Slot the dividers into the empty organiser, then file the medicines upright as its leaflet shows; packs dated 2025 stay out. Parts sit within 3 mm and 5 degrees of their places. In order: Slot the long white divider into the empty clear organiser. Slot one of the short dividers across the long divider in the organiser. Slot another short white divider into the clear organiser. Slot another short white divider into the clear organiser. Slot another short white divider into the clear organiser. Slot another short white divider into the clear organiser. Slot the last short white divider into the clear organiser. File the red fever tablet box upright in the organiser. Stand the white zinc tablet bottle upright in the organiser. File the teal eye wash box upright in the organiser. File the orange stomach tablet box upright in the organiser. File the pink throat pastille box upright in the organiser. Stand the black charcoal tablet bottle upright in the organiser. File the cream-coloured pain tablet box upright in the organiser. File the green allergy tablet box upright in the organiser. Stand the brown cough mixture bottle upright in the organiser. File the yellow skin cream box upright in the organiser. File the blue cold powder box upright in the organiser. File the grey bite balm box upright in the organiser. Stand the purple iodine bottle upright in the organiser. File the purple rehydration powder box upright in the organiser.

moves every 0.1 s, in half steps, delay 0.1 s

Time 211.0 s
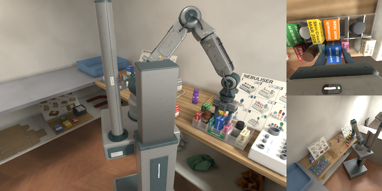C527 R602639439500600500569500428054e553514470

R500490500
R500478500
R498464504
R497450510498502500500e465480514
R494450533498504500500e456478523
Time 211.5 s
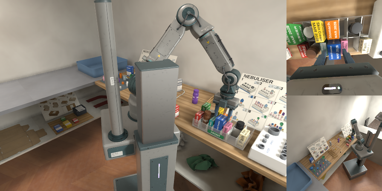C527 R602633439500600500569500428054e550512471

R485464566500506500500e449482532
R478480589500506500500
R477490601500506500500
R478496603500506500490
R476498605500508500500
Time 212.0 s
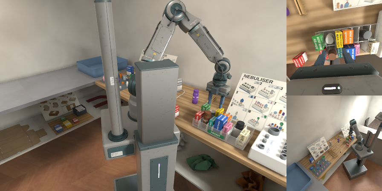C527 R597626460500600499565500424052e537508479

R476498605502508500500
R476500605502506500500e461508543
R476500603500506502500
R476500605500506502500
R478498605502508500500
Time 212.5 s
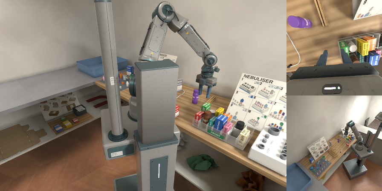C527 R590625488500600499560500420044e525509491

R476498605502508500500
R476500605500506500500e463522543
R476500603500506500500e465526544
R476498603502506500500
R476498603502506500500
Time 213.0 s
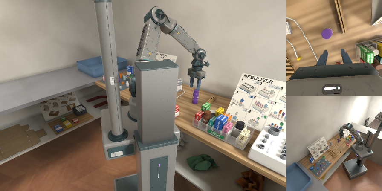C527 R584625517500600499554500416044e515514502

R478500605500508500500
R476500605500508500500
R476498603502506500500
R478498603502506500500e480540539
R476500605500506500500
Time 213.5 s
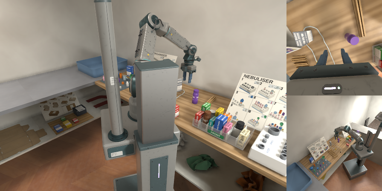C527 R577625545500600500549500413044e508522511

R476500605500508500500
R477498601502508500500
R479498595502506500500
R481498579502504500500
R488496554
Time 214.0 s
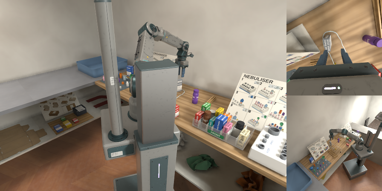C527 R571624573500600499543499410044e506534521

R495494529502502500500
R499500510
R500504502
R500504500
hold
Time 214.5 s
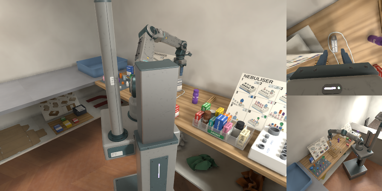C527 R570624578500600500542500409044e507538523

hold
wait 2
R500516498
R502534498
R504554500e504532518
R504566500
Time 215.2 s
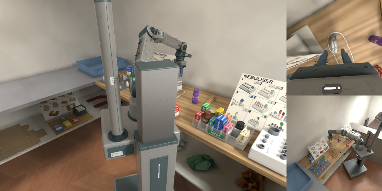C527 R570628578500600500542500409044e507539524

R500556500
R500536500
R502518498
R500508500
R500502500
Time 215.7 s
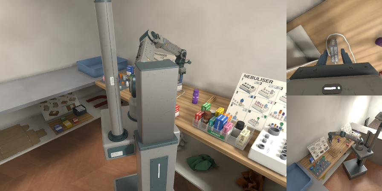C527 R571640578500600500542500409044e508546527

hold
R500500500500500500476
hold
hold
hold
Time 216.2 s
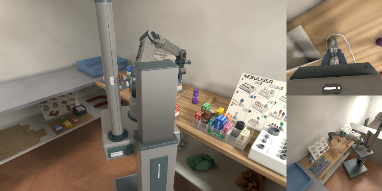C527 R571641578500600500542500409023e508546527

R500496500
R500484500500500500495
R500466498
R501446494
R506430485498498500500
R515428458498496500500
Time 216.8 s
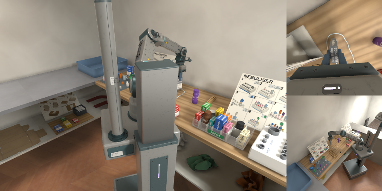C527 R571634577500600500542500409023e507542525

R526436431500494500500
R532442414500494502500e502442462
R535448405498494502500
R535456403498494500500
R535460401500492500500
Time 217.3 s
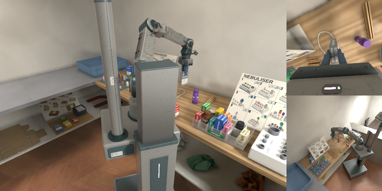C527 R578617559499600500547500412023e508527516

R537464401500492500500
R539468399498494500500
R538476397498494500500e516468462
R536482397500492500500
R538486397498492500500
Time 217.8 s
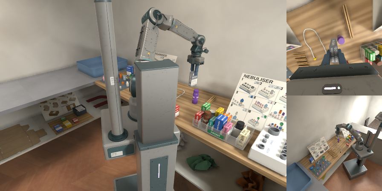C527 R588608532500600500552501415023e512515503

R540490395498494500500
R538496395500494500500
R538498395500492498500e528486467
R538496395500492498500e531490470
R538496395498494500500
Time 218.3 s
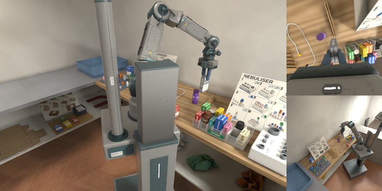C527 R598606503500600500559500419023e520509492

R538496395498494500500
R538496395500494500500
R538496395500492500500
R540496395498492500500
R540498395498494500500e545508473
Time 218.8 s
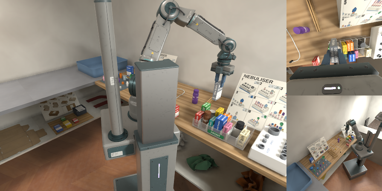C527 R609605475500600500564501423023e531507483

R538502397500494500500e547510472
R535508401500494500500e551512470
R532514410500494498500e549514470
R523516437500494498500
R512516466
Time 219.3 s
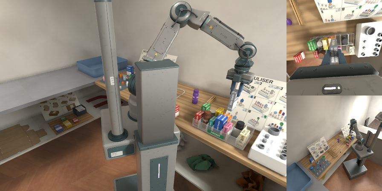C527 R619606448500600500568500427023e544510475

R505512489
R502508498
R500504500
R498502500
hold
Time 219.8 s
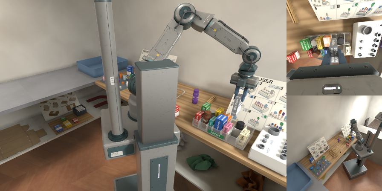C527 R621609443500600500569500428023e548511473

R500500500
hold
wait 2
R500514500
R500530500500500502500
R500548500
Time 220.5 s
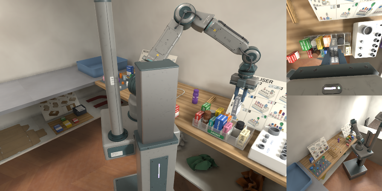C527 R621610443500600500569500428023e548512473

R500558500
R500556498
R500550500
R500544500
R500544500
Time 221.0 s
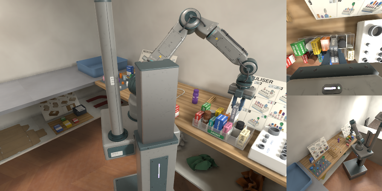C527 R621624443499600500569501428023e555517474

R500548500
R500554500e525528507
R500542500
R500526500
R500510500
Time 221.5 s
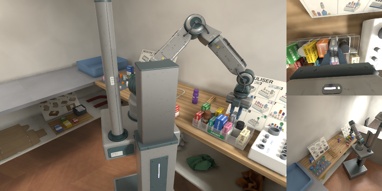C527 R621637443499600500569501428023e561523475

hold
hold
R500500500500500500513
hold
hold
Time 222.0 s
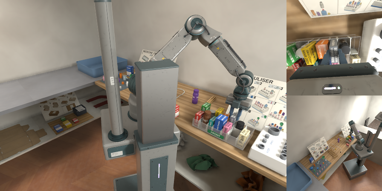C527 R621639443499600500569501428036e561524475

hold
R500494500500502500500
R500480500
R498456504500504500500
R495430511500508498500
R491414523500510498500
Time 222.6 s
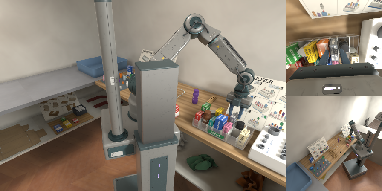C527 R621634443499600500568501427036e559522475

R486410540500510500500
R481422561500510502519e439468527
R475442577498510500500
R470464592498510500500
R467482596500510502500
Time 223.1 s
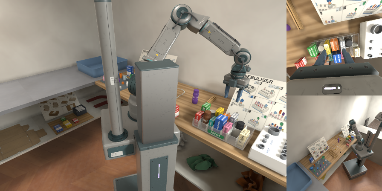C527 R617613456500600500561500420055e543512480

R467496598502512502500
R465506601500512500500
R465514601500510500500e461510545
R467522598500510500500
R469526596500510500500
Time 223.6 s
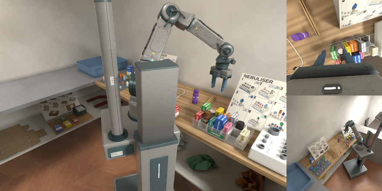C527 R607612483500600500552500415055e530511490

R469526596502510500500
R467526596502510500500
R467528598502510500500e471528546
R469528594500510500500
R470526590500510500500
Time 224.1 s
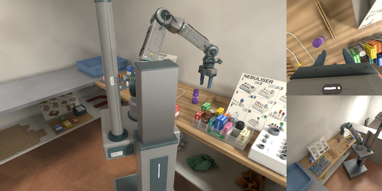C527 R598619510500600500543500410055e522517502

R476518573502508500500
R483508548502506500500
R491502525
R497504510
hold
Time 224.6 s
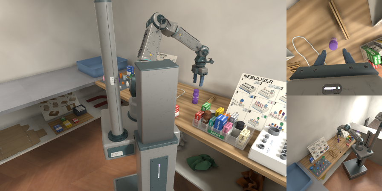C527 R593623526500600500537500407055e518522509

R500504500
hold
hold
hold
hold
R500514500
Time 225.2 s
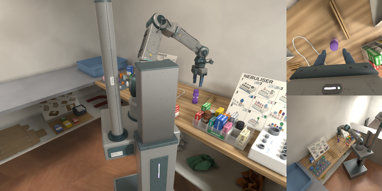C527 R593624527500600500537500407055e518522509

R498530500
R498552500
R498562500
R500554498
R500536500
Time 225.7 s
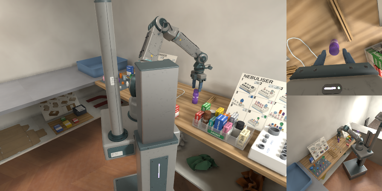C527 R592636527500600500537500407055e521526512

R500516500
R498506500
Re497506506
hold
R500500500
